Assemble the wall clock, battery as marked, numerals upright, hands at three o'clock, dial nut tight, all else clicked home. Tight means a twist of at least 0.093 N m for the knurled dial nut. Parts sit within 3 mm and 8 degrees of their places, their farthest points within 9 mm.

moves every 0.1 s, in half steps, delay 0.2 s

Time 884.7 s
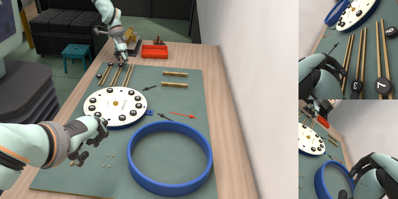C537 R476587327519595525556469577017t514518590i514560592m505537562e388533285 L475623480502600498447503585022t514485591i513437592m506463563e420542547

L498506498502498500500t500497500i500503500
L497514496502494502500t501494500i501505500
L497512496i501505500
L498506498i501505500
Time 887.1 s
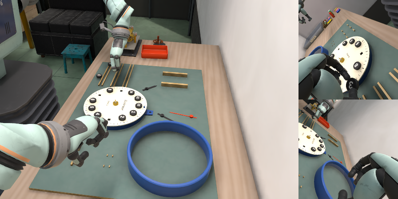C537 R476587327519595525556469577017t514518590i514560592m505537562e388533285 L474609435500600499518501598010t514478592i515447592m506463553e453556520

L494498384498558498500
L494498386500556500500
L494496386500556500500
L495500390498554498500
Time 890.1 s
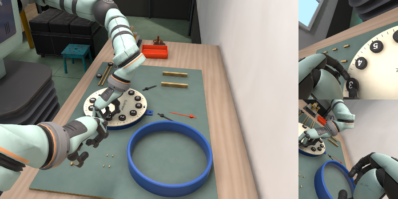C537 R476587327519595525556469577017t514518590i514560592m505537562e388533285 L473621386511599506581487557010t514478591i515447592m506462553e465564462

hold
hold
L498504502500504500500t503485492i503515492m500500501
L499508504500508500500t504479488i504520487
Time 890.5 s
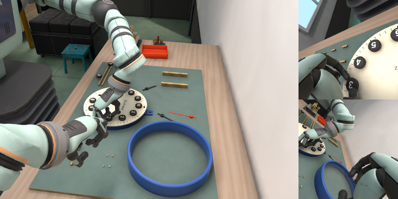C537 R476587327519595525556469577017t514518590i514560592m505537562e388533285 L473621386511599506583487555010t514478591i515447592m506462553e465564461

L499514504500508500500
L499516504t503479488
L499518504t502479489m500500499
hold
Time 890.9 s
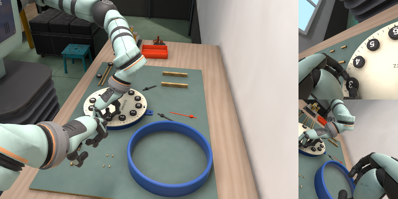C537 R476587327519595525556469577017t514518590i514560592m505537562e388533285 L473621386512599505585487551010t515478591i515447592m506462554e464564460

L499518504
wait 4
L499508504t501487494i503514493
L499500504t500498499i500503499
L499498504t500501500i500499500
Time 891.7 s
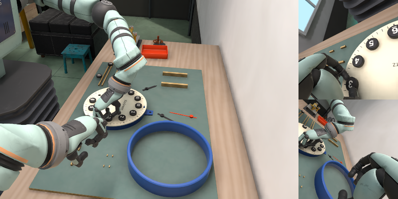C537 R476587327519595525556469577017t514518590i514560592m505537562e388533285 L473622386512599505585487551010t515477590i515447592m506462553e464564460

L499496504t499502500i499499500
Lt499503500i499498500
L498494502t499504500i499497500
Lt499507501i499491500m500501503
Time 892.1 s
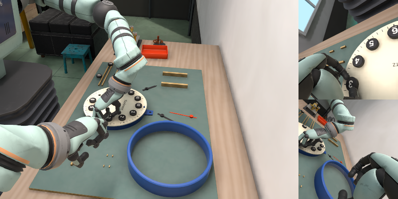C537 R476587327519595525556469577017t514518590i514560592m505537562e388533285 L473621386512599505585487551012t515478590i515445592m506462553e464564460

L498494502t499504500i499493499m500500505
Lm500500505
L498492502m500500505
L496478503m500500505
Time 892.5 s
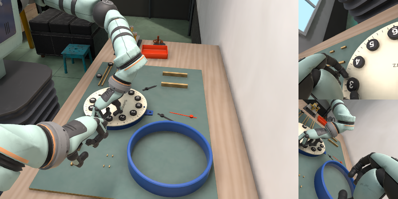C537 R476587327519595525556469577017t514518590i514560592m505537562e388533285 L473621386512599505585487551021t514484591i514438592m506463556e465564460

L497460505m500501504
L498446514500496500500
L496440529500490500500
L493456564498480502500
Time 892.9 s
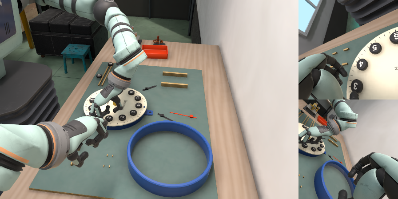C537 R476587327519595525556469577017t514518590i514560592m505537562e388533285 L473615386512599505585487551021t514484590i514437591m506463561e466560463

L491480596497472505500
L489494613497466506500
L487498615497464506500e481494628
L487500613497464506500
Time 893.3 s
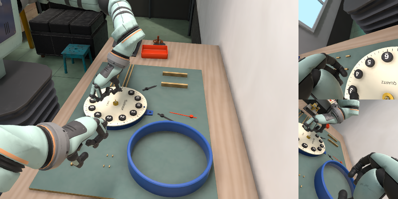C537 R476587327519595525556469577017t514518590i514560592m505537562e388533285 L472608402510599505575489565021t514484590i514437591m506464562e467557486

L487500613497464506500
L487500613497464506500
L489500614497466505500
L489500614497466505500
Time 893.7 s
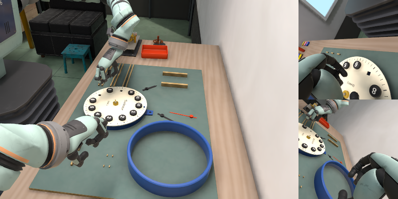C537 R476587327519595525556469577017t514518590i514560592m505537562e388533285 L469608426505600504554494584021t514484590i514437591m506464562e457555514

L487500615497464505500
L487500615497464505500
L487500613496466503500
L487498611496466503500
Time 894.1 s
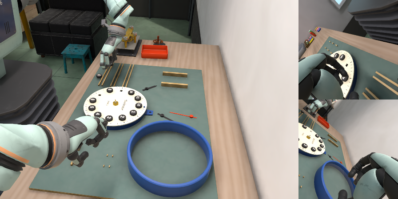C537 R476587327519595525556469577017t514518590i514560592m505537562e388533285 L467608451501600501530498595021t514484590i514437591m506464562e438549536

L488502607496466503500
L490518588496470503500
L493534566498478500500
L497544537
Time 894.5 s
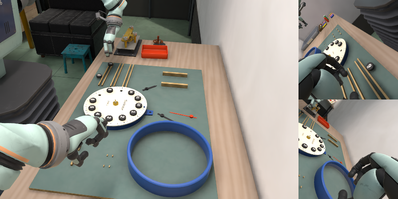C537 R476587327519595525556469577017t514518590i514560592m505537562e388533285 L464609475500600498504502600021t514484590i514437591m506464562e419538547

L498546512500498500500
L498544502e514526498
L498536500e516520496
L498518500
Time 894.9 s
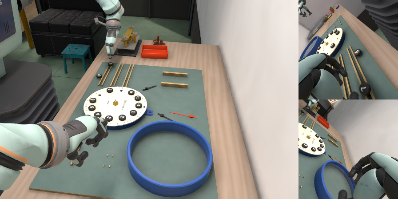C537 R476587327519595525556469577017t514518590i514560592m505537562e388533285 L464619481499600497497503600021t514484590i514437591m506464562e418541547

hold
hold
hold
L498498500
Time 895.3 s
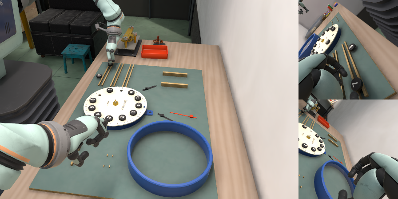C537 R476587327519595525556469577017t514518590i514560592m505537562e388533285 L464623481500600497497503600021t514484590i514437591m506464562e419542547

hold
L498498498
L498498498
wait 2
L496508499504496499500t501495500i501505500
L494514497506494499500
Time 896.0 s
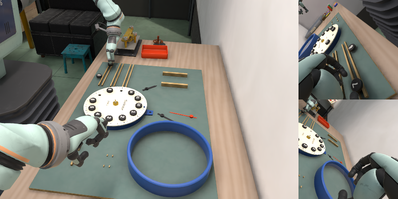C537 R476587327519595525556469577017t514518590i514560592m505537562e388533285 L464623481500600497497503600021t514484590i514437591m506464562e419542547

L496512499
L496508501i500505500
Lt500498500i500504500
Li500504500
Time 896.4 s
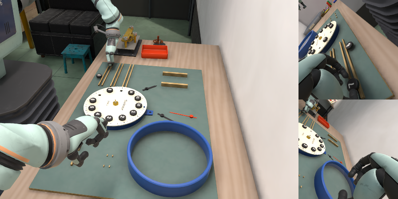C537 R476587327519595525556469577017t514518590i514560592m505537562e388533285 L463626481500600500494500600014t514480591i514442591m506464562e420543547

Lt500497500i501505500
Lt500500499i500502499
Lt500496498i501505498m500500498
L500494500t501492497i502508496m500500497
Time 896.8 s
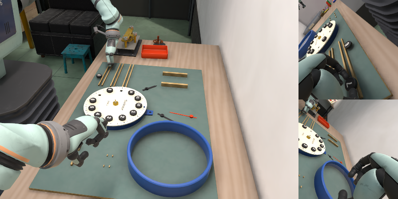C537 R476587327519595525556469577017t514518590i514560592m505537562e388533285 L463626481500600500494500600011t514478591i515446592m506464562e420543547

L498476500t501491496
L498456498t501490497i502510496m500500497
L498440488m500500497
L498436474
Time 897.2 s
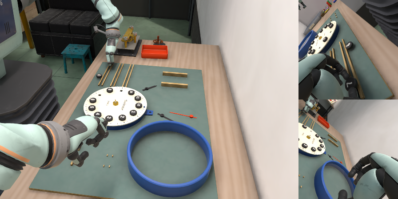C537 R476587327519595525556469577017t514518590i514560592m505537562e388533285 L463623481500600500494500600010t515477590i516446591m506464559e419540547

L496456438t501490496m500500497
L497480404498502500500
L497494389
L497498387498502500500m500499498
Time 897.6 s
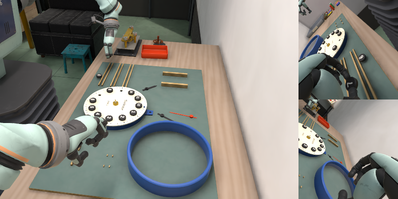C537 R476587327519595525556469577017t514518590i514560592m505537562e388533285 L463613471500600500495500600010t515477591i516447592m506464556e424541545

L494496386498502500500
L494496384
L494498386498502500500e582542422
L493500390
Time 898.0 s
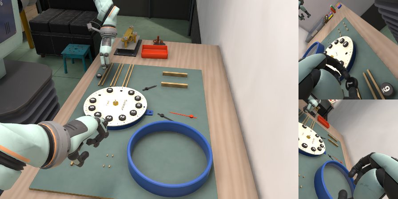C537 R476587327519595525556469577017t514518590i514560592m505537562e388533285 L463612445500600499497501600010t515477591i516447592m506463554e442553533

L494508400
L495520418
L496530454
L498534486
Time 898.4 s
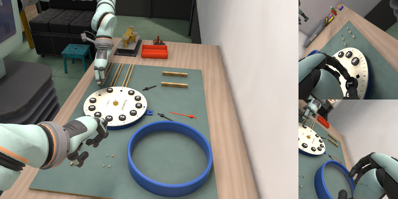C537 R476587327519595525556469577017t514518590i514560592m505537562e388533285 L462614422499600499498501600010t515477591i516447592m506463553e455561516

L496522501
hold
L498500502500502500500
hold
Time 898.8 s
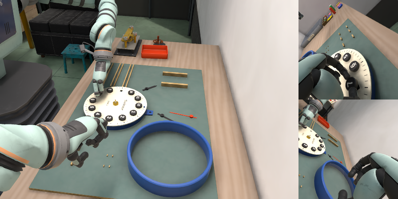C537 R476587327519595525556469577017t514518590i514560592m505537562e388533285 L461620418499600498497501600010t515477591i516447592m506463553e455565514

hold
L499498504499492496500
L499498506501486494500
L499498504502490498500
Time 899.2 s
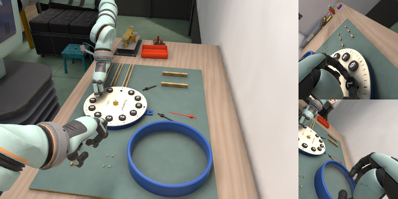C537 R476587327519595525556469577017t514518590i514560592m505537562e388533285 L462620418500600499498501600010t515477591i516447592m506463553e455566514

L498498502500496500500
L498502502
L498504502
L498506502500504500500
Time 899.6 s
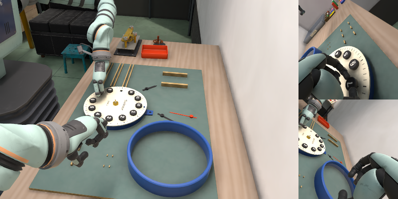C537 R476587327519595525556469577017t514518590i514560592m505537562e388533285 L462620418501600499491501600010t515477591i516447592m506463553e455566514

L498504502500506500500
hold
L498500500
Lt502490496m500500499
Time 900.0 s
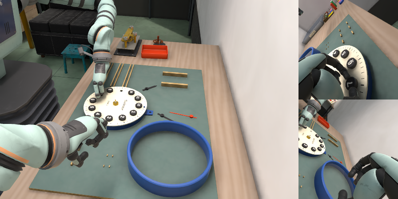C537 R476587327519595525556469577017t514518590i514560592m505537562e388533285 L462622418501600499494501600010t515477591i516446592m506463553e455567514

hold
L498500502500502500500t502488495i501513493
L498506502500506500500t503481491i503518489m500500501
L498512502500506500500t503479489i504520487
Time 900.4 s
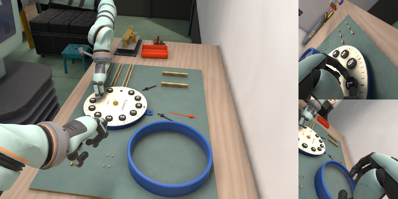C537 R476587327519595525556469577017t514518590i514560592m505537562e388533285 L462622418501600499495501600010t515477591i516446592m506463553e455567514

L498514502500504500500m500499500
L498514502500502500500
L498516502t501479489m500500499
hold
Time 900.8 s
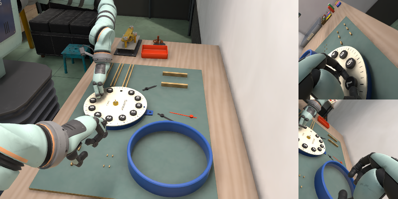C537 R476587327519595525556469577017t514518590i514560592m505537562e388533285 L462622418502600499498501600010t516477590i515446591m506462553e455567514

L498516502
hold
hold
L498516502
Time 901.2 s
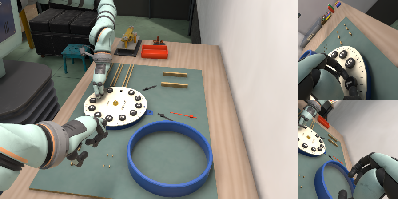C537 R476587327519595525556469577017t514518590i514560592m505537562e388533285 L462623418502600499498501600010t516477590i515446591m506462552e455567514

L498520502
L498522502
hold
L498522500
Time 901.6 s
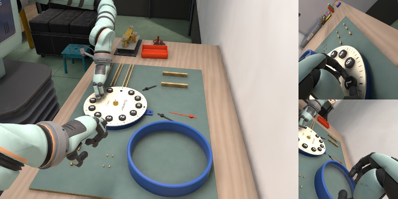C537 R476587327519595525556469577017t514518590i514560592m505537562e388533285 L462623418502600499498501600010t516477590i515446590m506462552e455567514

L498524500
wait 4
L498510502t500488496i502512496
L498500502t500500501i500501500
L498498500t500501500i500499500
